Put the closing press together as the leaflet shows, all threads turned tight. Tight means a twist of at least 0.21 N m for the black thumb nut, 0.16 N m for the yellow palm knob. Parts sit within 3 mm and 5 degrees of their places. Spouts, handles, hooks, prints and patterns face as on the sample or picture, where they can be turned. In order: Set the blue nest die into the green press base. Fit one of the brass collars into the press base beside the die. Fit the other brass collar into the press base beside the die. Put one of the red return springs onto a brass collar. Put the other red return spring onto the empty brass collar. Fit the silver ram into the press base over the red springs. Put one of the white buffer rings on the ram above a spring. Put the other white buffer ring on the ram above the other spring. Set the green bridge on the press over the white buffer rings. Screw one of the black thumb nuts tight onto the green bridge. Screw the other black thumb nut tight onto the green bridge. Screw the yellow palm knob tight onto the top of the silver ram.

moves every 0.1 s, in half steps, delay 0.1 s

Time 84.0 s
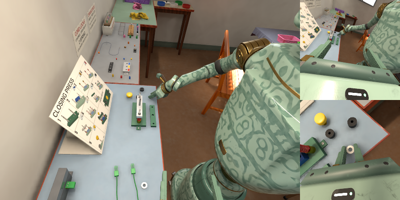C544 R518681446443577528546502589024e615620454 L535605292510518598599489492110e593628227

hold
R500500500500500500496
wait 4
R499500502
hold
hold
hold
R500490500
R499476497500498500500
R494452487500492500500e497482515
R487432472500484500500e490472522
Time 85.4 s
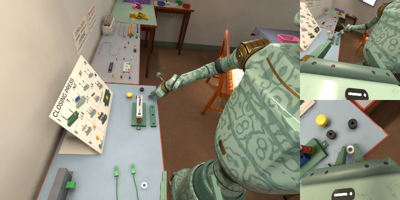C544 R517678445443577528545502589024e615618456 L535605292510518598599489492110e593628227

R478420457500474500500e479464529
R472418444500468500505
R468422434500464500500
R465426432500464500500
R460430436498464499500
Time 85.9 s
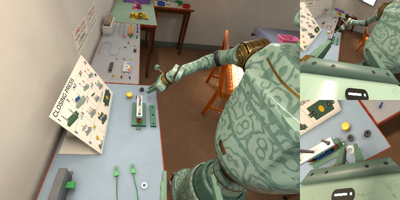C544 R511658432437577513521501598024e606609463 L535605292510518598599489492110e593628227

R457438441498466499500e449486505
R452462460497472501500
R452490479499480502500
R468508494499488502500
R488512497
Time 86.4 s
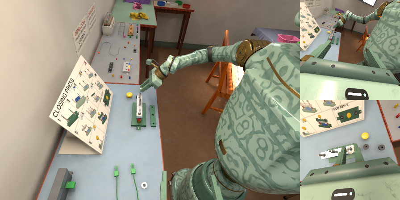C544 R500648421436577497497501600024e596609462 L535605292510518598599489492110e593628228

R500508500
hold
hold
R500500500
hold
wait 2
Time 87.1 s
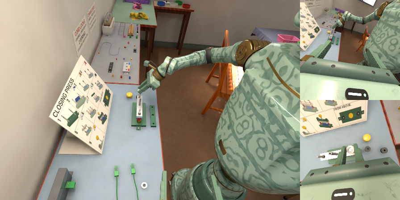C544 R499650421436577496496502600024e596609462 L535605292510518598599489492110e593628228

R500504500
R503510499
R503520499
R503524499
R502520501
R500512500
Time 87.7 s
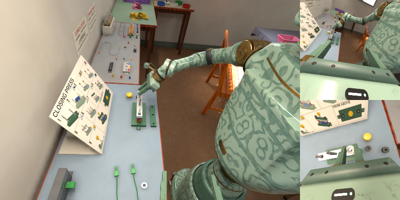C544 R499654421436577496496502600024e597611461 L535605292510518598599489492110e593628228

R500506500
hold
hold
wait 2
R503504499
R503510499
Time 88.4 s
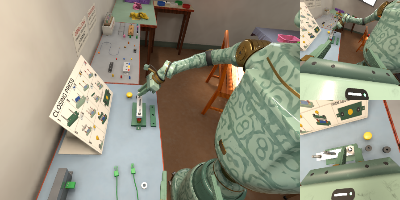C544 R499655421436577496496502600024e597612460 L535605292510518598599489492110e593628228

R503518499
R501522498
R501520498e504516491
R500514500e503512492
Re502504497
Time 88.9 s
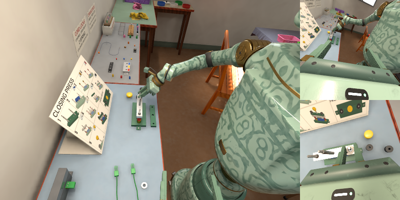C544 R499660421436576496496502600024e598614459 L535605292510518598599489492110e593628227

hold
hold
hold
hold
R502498501500500500512
hold
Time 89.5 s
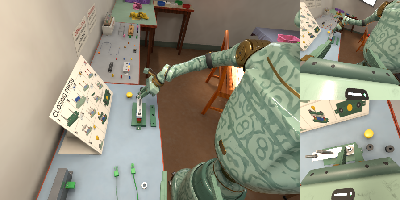C544 R499660421436576496496502600026e598614459 L535605292510518598599489492110e593628228

hold
hold
R503498499
R510492499
R519488500
R528484501
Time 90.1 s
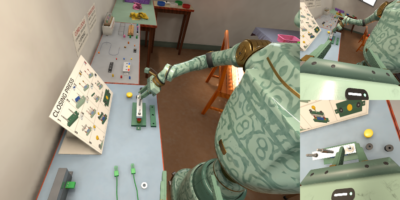C544 R502659421436576496496502600036e600613460 L535605292510518598599489492110e593628228

R532482499
R529480492500498500500
R523480479500496500508
R515478448500492500500e493518488
R510476414501490498500e476544470
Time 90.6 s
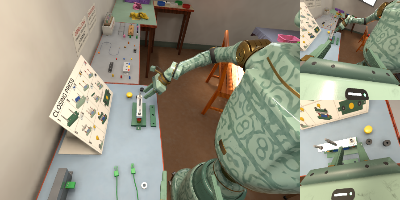C544 R508654416436576494493502600044e602610462 L535605293510518598599489492110e593628228

R506480395500488500500e463558455
R503486388500486500500e458562444
R503496385500484500500e457564434
R501502384500484500500e457562427
R501508384500484500500e459558424
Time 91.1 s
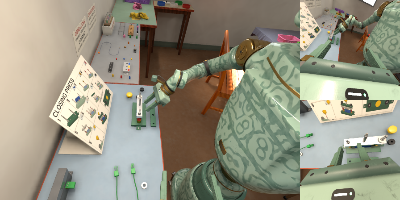C544 R509652387437577487481501598044e592626447 L535605292510518598599489492110e593628228

R500510386498484499500e461550420
R500512386498484499500
R500512386499484502500
R502512387500486500500
R502512387500486500500e470526417
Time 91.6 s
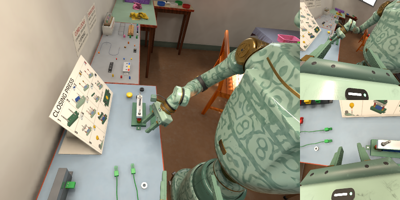C544 R509654357440577478467501594044e582637425 L535605292510518598599489492110e593628228

R500514386500484500500e473520416
R502516387497484501500
R503518388497484501500
R504524391500484500500
R503532395500486500500
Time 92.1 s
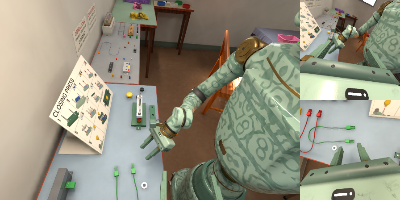C544 R510659328443577470454501589044e575639405 L535605292510518598599489492110e593628228

R505540401498486499500
R504542419498488499500e489498450
R503538440499492502500
R504530467499496502500
R503522488
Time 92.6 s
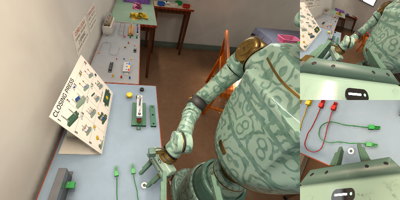C544 R511669308445576466447500585044e572639392 L535605292510518598599489492110e593628227

R500512500498498499500
hold
hold
hold
hold
R502512501
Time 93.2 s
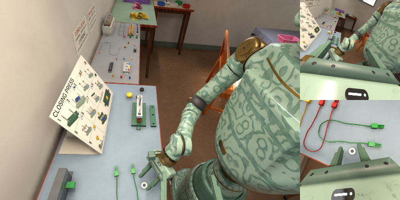C544 R511670308446576465446501584044e572639393 L535605292510518598599489492110e593628227

R502526501
R501540503
R499544502
R500536500
R502522501
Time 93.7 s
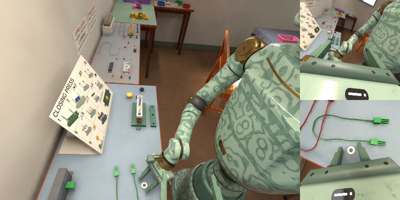C544 R511679308446576465446501584044e572639394 L535605292510518598599489492110e593628227

R502510501
hold
hold
R500502500500502500477
hold
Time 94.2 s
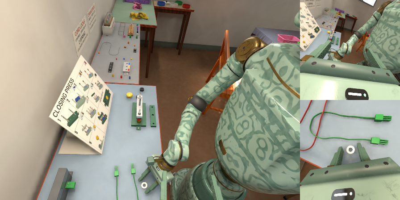C544 R511680309446576465446501584032e572639394 L535605292510518598599489492110e593628227

hold
hold
hold
R501502498499498497495
hold
hold
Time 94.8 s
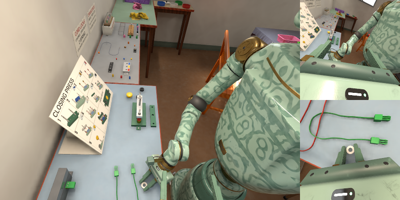C544 R511680309446577465446501584024e572639394 L535605292510518598599489492110e593628227

R501488498
R501472503500502500500
R499450523500506500500
R498436547500510500500
R494434575500514500500e520506539
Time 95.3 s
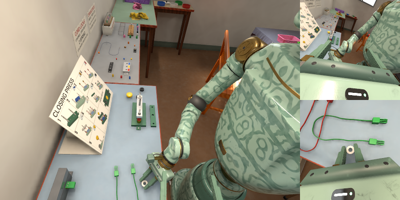C544 R511673312446577466448501586024e573639397 L535605292510517598599489492110e593628227

R493442596500518500500
R489450605502520501500
R486454607502522501500
R482458610500522500500
R481458611500522500500
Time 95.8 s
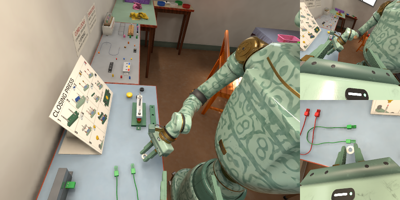C544 R508659336441576475463502593024e578639411 L535605292510517598599489492110e593628228

R481460611502522501500e512494551
R479460610503520499500e513492546
R481464611501520498500
R482470612500522500500
R487480613500522500500
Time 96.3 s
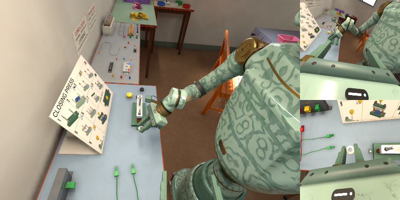C544 R503650365437577486481502598024e581636425 L535605292510517598599489492110e593628228

R491486611500520500500e523480560
R494498594502516501500e529482552
R497508574502512501500e526484541
R498514544
R500514519500504500500
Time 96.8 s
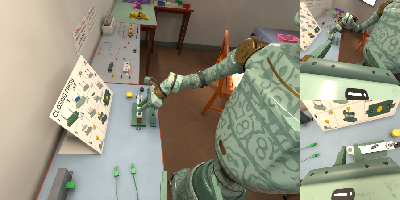C544 R500649389436577496495501600024e587632438 L535605292510518598599489492110e593628227

hold
R501504498
hold
hold
hold
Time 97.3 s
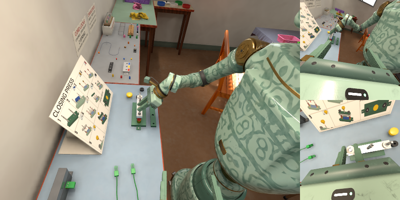C544 R500651390436577496496502600024e587632438 L535605292510518598599489492110e593628227

R501502498
R501508498
R503516499
R502520501
R500518500
R500512500
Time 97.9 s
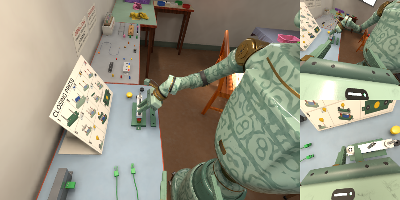C544 R500655390436577496496502600024e589632438 L535605292510518598599489492110e593628227

hold
hold
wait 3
R502504501
R502510501
R502518501
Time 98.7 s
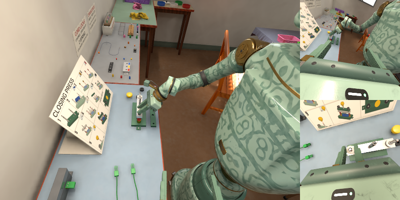C544 R500656390436577496496502600024e589632438 L535605292510518598599489492110e593628227

R500520500
R501518498
R501512498
hold
hold
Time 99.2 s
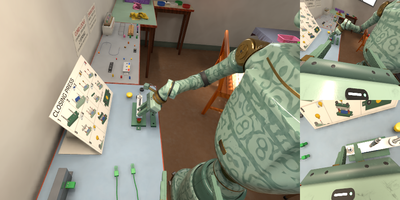C544 R500660390436577496496501600024e590633438 L535605292510518598599489492110e593628227

R502500501
hold
R502500501500500500511
hold
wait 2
R501500498
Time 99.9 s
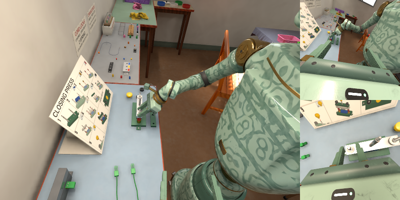C544 R501660390436577496496501600035e591632438 L535605292510518598599489492110e593628227

R508494498
R519488500
R527484503
R531480503e520500506
R527484503500504500500
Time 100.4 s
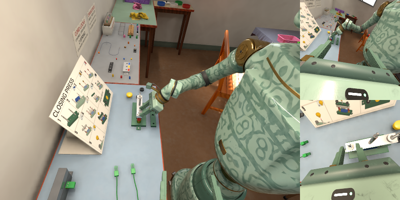C544 R505658390436577496496502600035e594632440 L535605292510518598599489492110e593628227

R519490503500508500500
R517496506501518498500
R521498509501528498500
R523502512499536497500
R522504514499538497500
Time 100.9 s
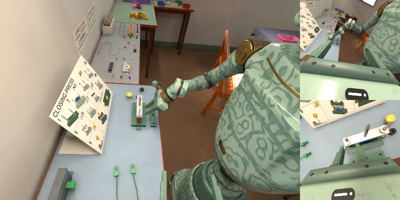C544 R510656392437577506512502599035e597637434 L535605292510518598599489492110e593628227

R520506513501540498500
R517506514501540498513
R517508514499540497500
R517510514499540497500
R516512515499540497500
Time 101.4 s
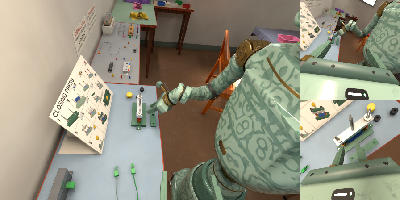C544 R515658396445579527546502589035e601644418 L535605292510518598599489492110e593628227

R514512516501540498500
R512512518501538498500
R511514516499538497500
R509514515498540499500
R507514514498540499500
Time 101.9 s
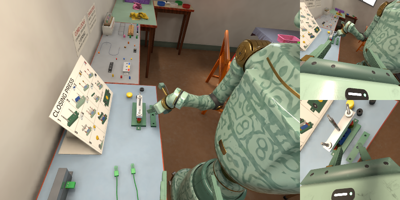C544 R518662400459580543574501568048e601647403 L535605292510518598599489492110e593628227

R507514514498538499500
R506516513498538499500
R506516513498540499500
R507516512498540499500
R507514512500538500500
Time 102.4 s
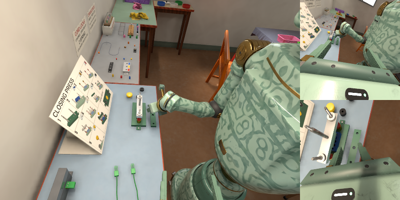C544 R520666404478582553593501537048e598646390 L535605292510518598599489492110e593628227

R505514510500538500500e476494475
R505518510498536499500e476494489
R505520508498530499500e479496496
R504518505500518500500
R502512501500510500500
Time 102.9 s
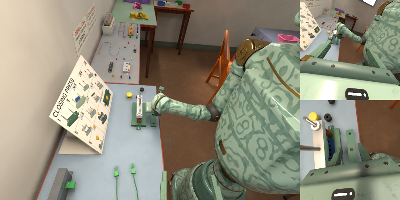C544 R521671406496582557600500507048e593645386 L535605292510518598599489492110e593628228

R500506500
R500502500
hold
hold
hold
R502510501
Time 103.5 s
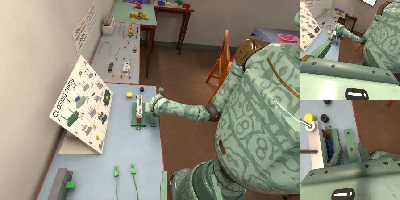C544 R521672406497582557600500505048e592645386 L535605292510518598599489492110e593628227

R502522504499500502500
R501534503
R500538500
R500530500
R500518500
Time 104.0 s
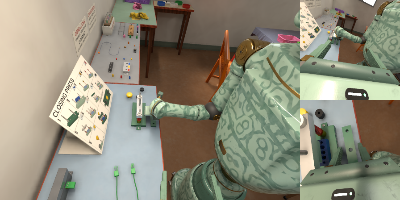C544 R521680406497582556600501505048e594646390 L535605292510518598599489492110e593628227

R500508500
hold
hold
R500500500500498500477
hold
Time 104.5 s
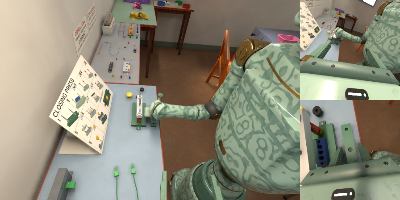C544 R521681406496583556600501505039e594646390 L535605292510518598599489492110e593628227

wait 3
R500498500500500500493
R500498500499500502504
hold
R500498500500500500500
hold
hold
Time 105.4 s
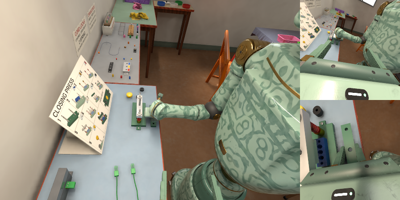C544 R521681406496583556600501505030e594646390 L535605292510518598599489492110e593628227

hold
hold
hold
R502496501
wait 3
R501480498
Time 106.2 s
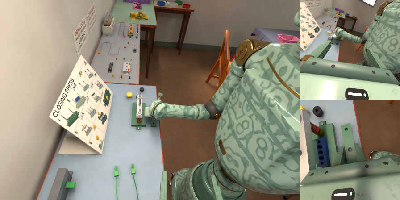C544 R521681406496583556600501505030e594646391 L535605292510518598599489492110e593628227

R502460501
R500430512500496500500
R498404525500492500500
R498392537502486501500
R496392543502482501500
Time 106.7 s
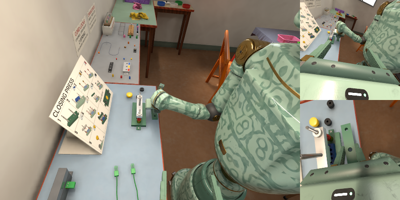C544 R521662411492583555599502511030e592645387 L535605292510518598599489492110e593628227

R485394542502484501500
R467398536e431476474
R440418519e411464469
R416442498501502498500e403456478
R399468480501508498500e404450486
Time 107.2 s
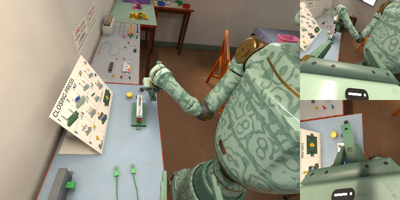C544 R509640418489583555598501518030e574638382 L535605292510518598599489492110e593628228

R396486469502514501500
R412500460501516503500
R432506458501516503500
R461510465499512502500
R486510474499506502500
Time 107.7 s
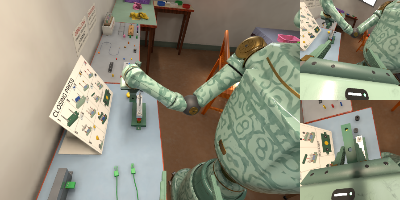C544 R489640409496582557600501505030e557626378 L535605292510518598599489492110e593628228

R498508484
hold
hold
hold
hold
R512498500
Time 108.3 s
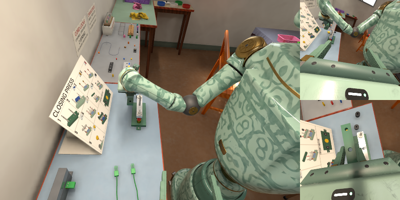C544 R489642407496583556600501504030e557626377 L535605292510518598599489492110e593628228

R523498501
R536500499
R546502499
R543502499
R534502498
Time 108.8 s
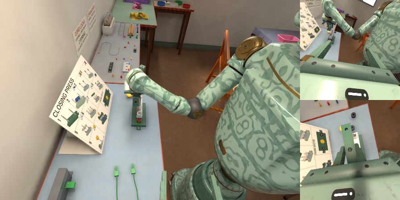C544 R498643407496583556600502504030e564631375 L535605292510518598599489492110e593628228

R522504500
R514510500e512510508
R507516500
R503522499
R500524500
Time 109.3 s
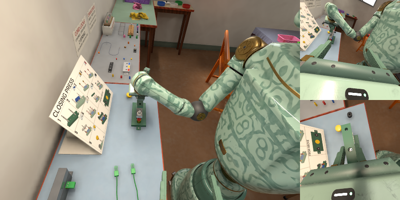C544 R501647407496583556600501504030e568634376 L535605292510518598599489492110e593628228

R500522500
R500516500
R501508498
hold
hold
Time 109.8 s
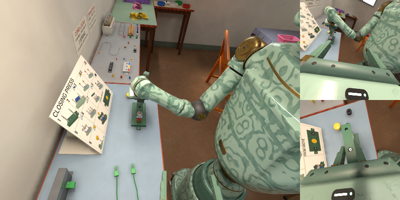C544 R501651407497583556600501504030e569635378 L535605292510518598599489492110e593628228

R500496500
hold
hold
R502502501
R503506499
R503516499
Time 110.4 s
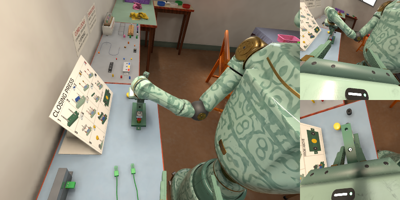C544 R501651407497583556600501504030e570635378 L535605292510518598599489492110e593628228

R502522501
R500528500500500500500
R500526500
R500520500
R500512500
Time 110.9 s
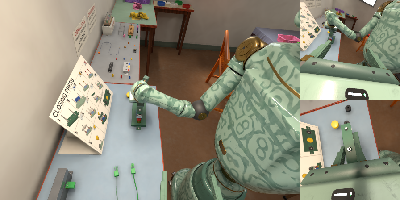C544 R501658407497582556600501504030e571637380 L535605292510518598599489492110e593628228

hold
hold
hold
hold
R500504500500500500512
hold
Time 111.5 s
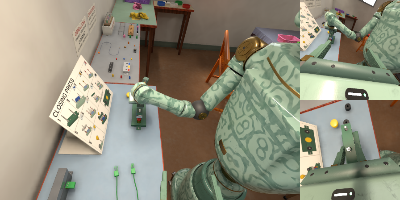C544 R501658407497583556600501504032e571637381 L535605292510518598599489492110e593628228

hold
hold
R503496499
R501486498
R500476496
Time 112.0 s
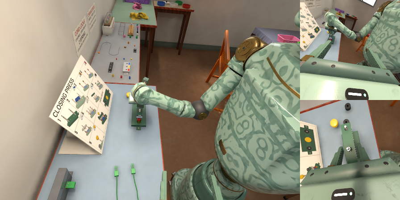C544 R501658407497583556600501504042e571637380 L535605292510518598599489492110e593628228

R502466494
R502460494
R500460500498498499500
R500466512496494500505
R498472544487488499500
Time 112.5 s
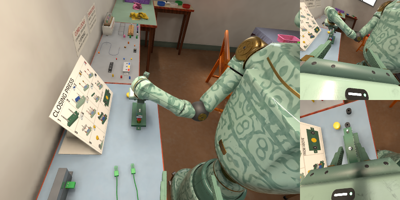C544 R501649407496584555600501506044e569634377 L535605292510518598599489492110e593628228

R501476577478482498500
R504492598473478497500
R508512603472476496500e491508573
R509528601473474494500
R510538599471474493500
